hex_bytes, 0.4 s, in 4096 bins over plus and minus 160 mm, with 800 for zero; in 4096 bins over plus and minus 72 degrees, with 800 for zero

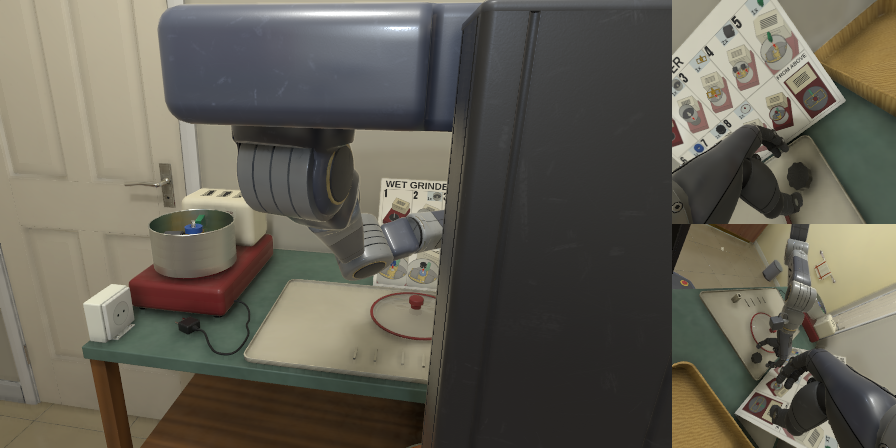R 526 301 911, -4 95 31, -100 -2 -7, 30, tips 15 24 124, 24 69 125, 6 69 125, -10 40 66, -22 39 60. L 349 477 931, 0 100 0, -17 0 -98, 60, tips 15 -9 124, 24 -84 126, 6 -84 125, -10 -40 66, -21 -39 60. Base. Camera 542, 0 32 95, 100 -1 0

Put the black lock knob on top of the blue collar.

800800800800800800AF98008008008008008008008008008008008008008008007F98029038008008007E77FF7C180080684080080D846800800800800800800800800800800
